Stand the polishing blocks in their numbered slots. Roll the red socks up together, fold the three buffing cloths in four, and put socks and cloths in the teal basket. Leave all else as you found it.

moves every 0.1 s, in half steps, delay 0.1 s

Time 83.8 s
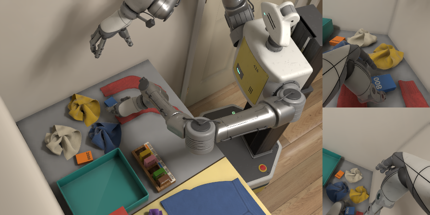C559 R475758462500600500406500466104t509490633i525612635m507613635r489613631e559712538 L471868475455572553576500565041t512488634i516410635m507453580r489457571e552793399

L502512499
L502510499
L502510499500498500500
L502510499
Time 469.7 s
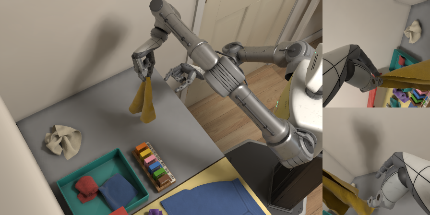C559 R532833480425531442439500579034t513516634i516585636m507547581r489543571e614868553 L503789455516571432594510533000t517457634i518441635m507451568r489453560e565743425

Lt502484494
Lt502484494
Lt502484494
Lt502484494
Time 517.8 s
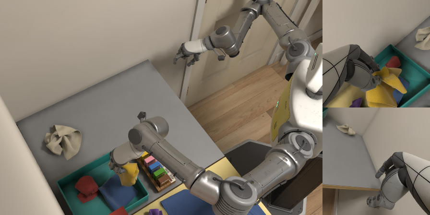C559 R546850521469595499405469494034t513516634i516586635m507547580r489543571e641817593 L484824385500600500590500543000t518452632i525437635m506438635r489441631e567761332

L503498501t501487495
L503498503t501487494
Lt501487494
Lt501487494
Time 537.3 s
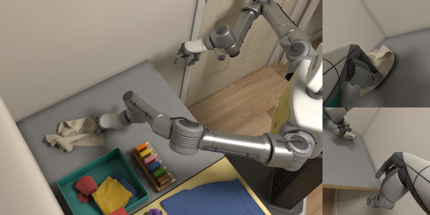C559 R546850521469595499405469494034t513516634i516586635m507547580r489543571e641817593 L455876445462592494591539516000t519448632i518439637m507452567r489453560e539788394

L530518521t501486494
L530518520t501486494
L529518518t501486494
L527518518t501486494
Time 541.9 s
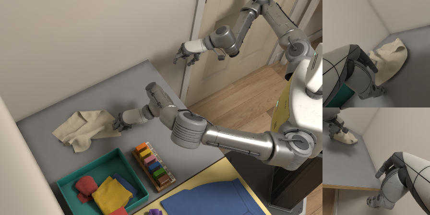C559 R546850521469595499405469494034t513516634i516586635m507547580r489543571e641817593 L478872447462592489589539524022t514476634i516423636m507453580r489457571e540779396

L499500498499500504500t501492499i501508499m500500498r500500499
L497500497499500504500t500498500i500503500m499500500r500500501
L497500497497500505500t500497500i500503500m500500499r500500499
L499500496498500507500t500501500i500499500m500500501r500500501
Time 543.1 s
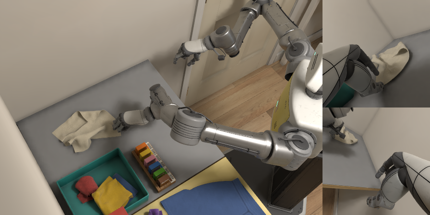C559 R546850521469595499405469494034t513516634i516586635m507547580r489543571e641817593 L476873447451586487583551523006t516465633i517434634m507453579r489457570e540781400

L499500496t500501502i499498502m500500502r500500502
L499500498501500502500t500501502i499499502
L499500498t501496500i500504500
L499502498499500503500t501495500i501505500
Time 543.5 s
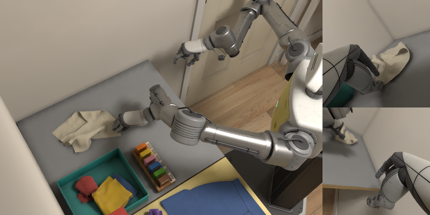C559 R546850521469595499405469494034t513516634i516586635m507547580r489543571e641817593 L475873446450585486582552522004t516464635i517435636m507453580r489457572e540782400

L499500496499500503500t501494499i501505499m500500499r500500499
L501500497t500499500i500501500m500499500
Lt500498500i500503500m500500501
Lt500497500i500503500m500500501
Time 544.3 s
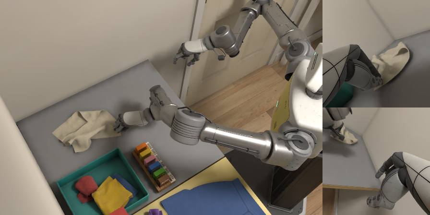C559 R546850521469595499405469494034t513516634i516586635m507547580r489543571e641817593 L475874446449585486582553522000t517456635i518443636m507453581r489457572e540783401

Lt501489496i502511496m500500496
Lt500496499i500504499r500500497
Lm500500497r500500497
Lm500500497r500500497
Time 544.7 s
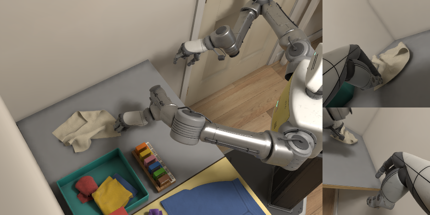C559 R546850521469595499405469494034t513516634i516586635m507547580r489543571e641817593 L475874446449585486582553522000t518455634i518443636m507453576r489456568e540783401

Lm500500497r500499498
hold
hold
L499498498504500488500t501497499i501503499m500500501
L497496497507500477500t500499499i500501499m500500503r500501502
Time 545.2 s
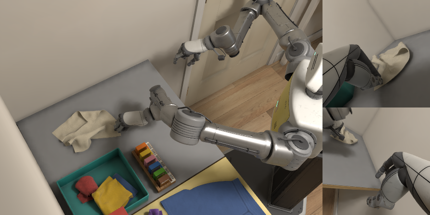C559 R546850521469595499405469494034t513516634i516586635m507547580r489543571e641817593 L475874446449585486582553522000t517456635i518443636m507453573r489455565e540783401

L496492495509500470500t500504500i500496500m500500506r500501505
L497492497511500469500t500502500i500497500m500500506r500501505
L497494497509500476500t499505500i499495500
L497494499505500484500t500502500i500498500
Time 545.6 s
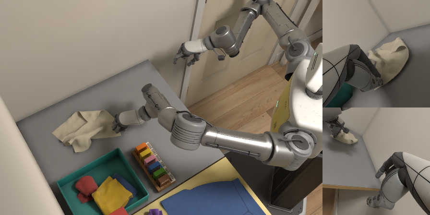C559 R546850521469595498405469494034t513516634i516586635m507547580r489543571e641817593 L475873446466593490590536525000t517458634i518441636m507453579r489457570e540780394

L499494498503500491500t499505500i499495500r500500501
L499494498503500491500t500502500i500498500
L501496496503500491500t499504500i499496500
L499498496504500488500t500501500i500499500
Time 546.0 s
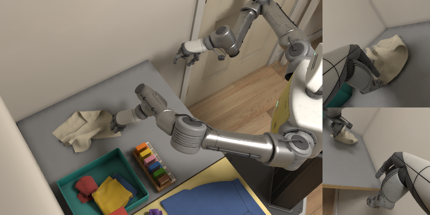C559 R546850521469595498405469494034t513516634i516586635m507547580r489543571e641817594 L475873447475597493593526526002t516463634i517436636m507453580r489457571e540780391

L499500496504500488500t499504500i499496500
L499500498504500488500t500501500i500498500
L499498498504500488500t499504500i499495500
L499498498503502491500t500501500i500499500
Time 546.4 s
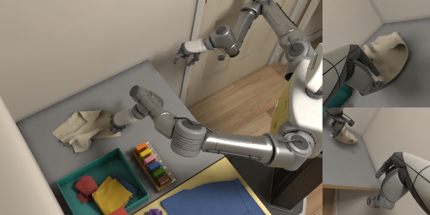C559 R546850521469595499405469494034t513516634i516586635m507547580r489543571e641817594 L474873446483598495595518526007t516466634i517434635m507453581r489457571e540780389

L499498496504500492500t499504500i499496500
L499500496504500492500i500496500
L499504498503500491500
L499508498502500489500
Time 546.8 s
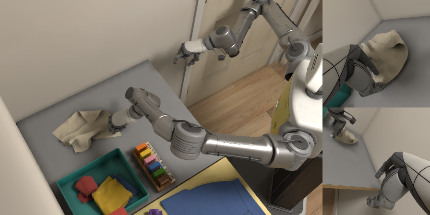C559 R546850521469595499405469494034t513516634i516586635m507547580r489543571e641817594 L474873446490599498596511527012t515469634i516430635m507453581r489457571e540781387

Lt500501500
hold
L501498497
hold
hold
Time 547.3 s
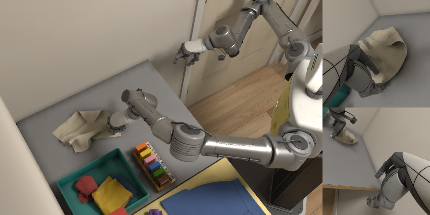C559 R546850521469595499405469494034t513516634i516586635m507547580r489543571e641817594 L474874446495600499596506527014t515471634i517428635m507453581r489457571e539783387

hold
hold
hold
L503500497
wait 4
L501502497
hold
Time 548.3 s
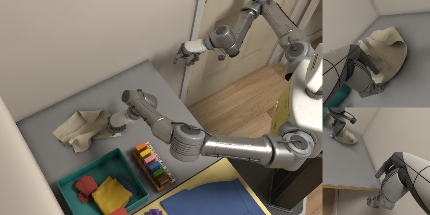C559 R546850521469595499405469494034t513516634i516586635m507547580r489543571e641817594 L474875446495600499596506527014t515471634i517428635m507453581r489457571e539783386

hold
L502502499
hold
L502504499
hold
L501502497
hold
L499502498500500500500t500498500i500501500
L499504498t501493498i501507498m500500498r500500499
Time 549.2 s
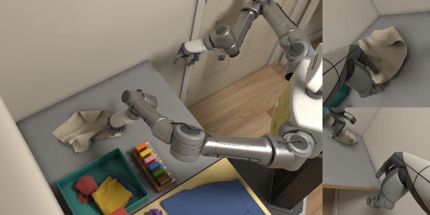C559 R546850521469595499405469494034t513516634i516586635m507547580r489543571e641817593 L474875446495600499596505527014t515470634i517428635m507453581r489457571e539783386

L499502498t501487497i501511497m500500496r500500497
L499502496t502484496i502515496r500500497
L497500497t500491498i501507498m500500497r500500497
L497498497t500492498i501507498m500500497r500500497
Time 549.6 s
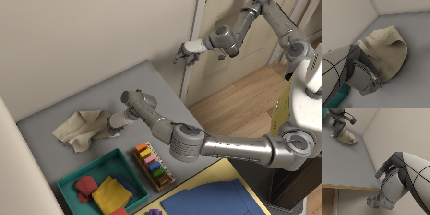C559 R546850521469595499405469494034t513516634i516586635m507547580r489543571e641817593 L473876446495600499596505527000t518457631i518442632m507453577r489457569e539784387

L499498498t500494498i501505498m500500497r500500497
L499502496t500494498i501506498m500500497r500500497
L497504497t500494498m500500497r500499497
L497504497t499494498m500500497r500499497
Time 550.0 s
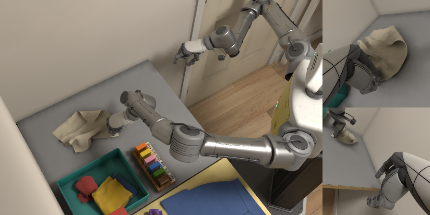C559 R546850521469595499405469494034t513516634i516586635m507547580r489543571e641817594 L473876446495600499596505527000t518455631i519443632m507453573r489457565e539784387

L497506497t499494498m500500497r500499497
L497504497t500494498i501506498m500500497
Lt500494498m500499497r500499498
Lt500493498
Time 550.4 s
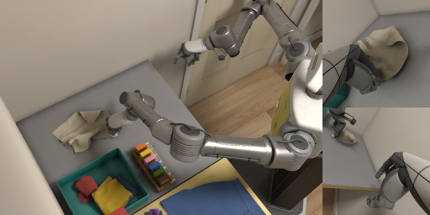C559 R546850521469595499405469494034t513516634i516586635m507547580r489543571e641817593 L472876446495600499596505527000t518455631i519443632m507452569r489455561e539785387

Lt499493498i500506498r500498499
Lt500493498
Lt500493498i501507498
L499502498t500492498
Lt500492497i501508497
L501504497t500491497
Lt500491497
L501502497t500491497
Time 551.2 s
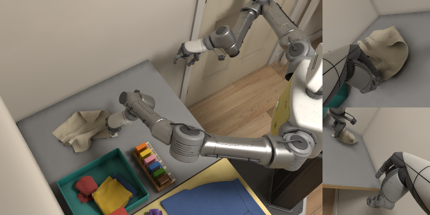C559 R546850521469595499405469494034t513516634i516586635m507547580r489543571e641817593 L472876446495600499596505527000t518454632i518443633m507452568r489453560e539785387

Lt500492497i501509497
Lt500491497
Lt500491497
L501504497t500490497
Lt500490496i502510496
Lt500490496
Lt500490496
R501498496496502501500t500502500 L502496499t500490496
R499494490492504503500t501507499i501495500m500500499r500500499 L503484501496500499500t500490496
R496488482486506503500t500502500i500499500m499500500r501500500 L503466508493498498500t500490496
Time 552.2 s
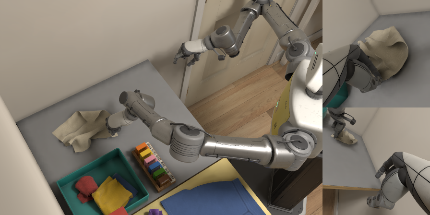C559 R546850521469595497405469495033t513517634i516585635m507547580r489543571e641818593 L472876446495600498596505527000t518454632i519443633m507452568r489453560e539785387

R494484477480510504500t500502500i500497500r500501500 L504446511491498499500t500490496
R494482475477512506500t500498500i500500501m500500501r500500501 L504438513489498499500t500490496
R495484479480510504500t500499500 L504446511489498499500t499504502i499496502m499501513r500503511
Lt499502502i499498502
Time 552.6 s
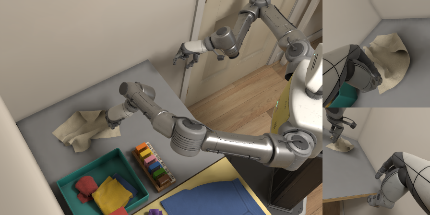C559 R544847516465593486406466506030t513519634i516583636m506547580r489544572e639822592 L472865448496600492596506528000t518454632i518443633m507452568r489453560e540780390

R501496496496502501500i500500499 L502492499i499500502r500502509
Lt500498501i500503501
Lt500499500i500504500
L500498500501502502500t500498499i501503498
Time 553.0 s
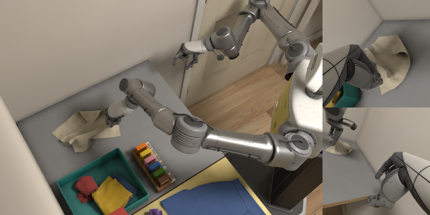C559 R544846515465592484407466509030t513519634i516583635m507547580r489543572e638823592 L472863448496599490596507528000t517456634i517442636m506453580r489456571e540778392

L495496504501508504500t499503500i500498499
L489494506504516505500t499508500i499491500
L482492508505522509500t498511500i498488500
L477490512506528511500
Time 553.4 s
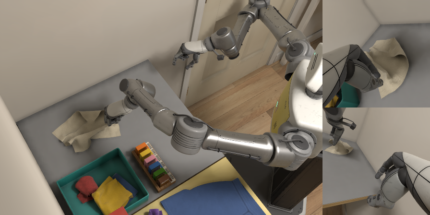C559 R544846515465592484407466509030t513519634i516583635m507547580r489543572e638823592 L470863450493599492597509521000t517461634i517438635m506453581r489457572e540778391

L475490515506530513500
L475490515506530513500t500501500i500499500
L475492513506530513500t500503500i500497500
L475494513506532513500t499506500i500493500
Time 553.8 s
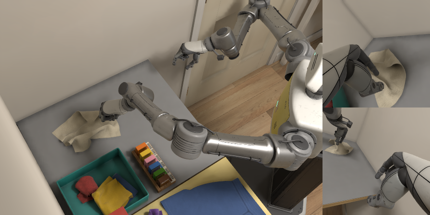C559 R544846515465592484407466509030t513519634i516583635m507547580r489543572e638823592 L465861453484599498599516500010t516468634i517432635m506452581r489456572e540778387

L475498513507532515500t499508500i500491500
L473502513506530513500
L473506515504530513500
L473506515504532513500
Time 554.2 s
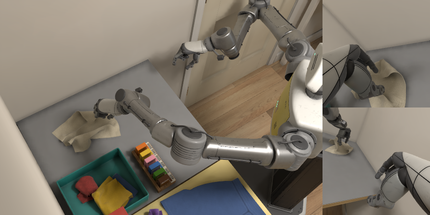C559 R544846515465592484407466509030t513519634i516583635m507547580r489543572e638823592 L458861457476597506595525480022t514475634i517423635m506453581r489456572e540781383

L473508515504532513500
L475508513506528511500
L480506511505522509500
L487502506504516507500
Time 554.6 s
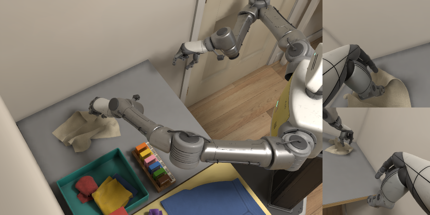C559 R544846515465592484407466509030t513519634i516583635m507547580r489543572e638823592 L453863460470594514586533461022t514476634i517423635m506453581r489456572e539786382

hold
hold
L504500499501500502500
hold
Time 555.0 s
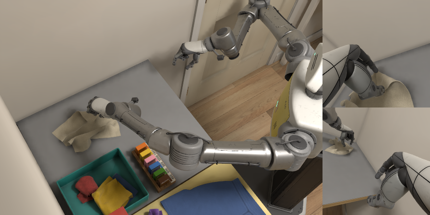C559 R544846515465592484407466509030t513519634i516583635m507547580r489543572e638823592 L451863461469593516583535458022t514476634i517423635m506453581r489456572e539788381

hold
hold
L506504498
L506510498501498502500
L506514500
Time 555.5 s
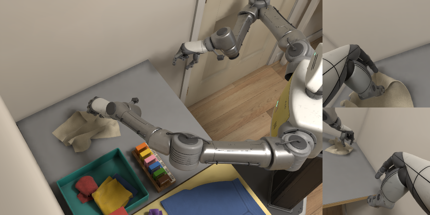C559 R544846515465592484407466509030t513519634i516583635m507547580r489543572e638823592 L451864461468593516583536457022t514476634i517423635m506453581r489456572e539788381

L504514501501496504500
L504512501503496503500
L504512499503496503500t500501500
L504512499501496504500
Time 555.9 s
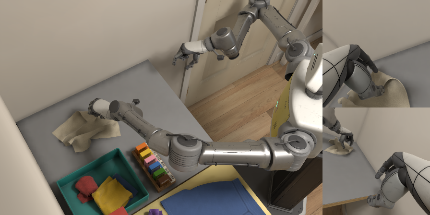C559 R544846515465592484407466509030t513519634i516583635m507547580r489543572e638823592 L452867462466593517583538460022t514476634i517423635m506453581r489456572e538791381

L504512501501496504500
L504512501501498504500
L504512499501498504500i499499500
L502512499501496504500
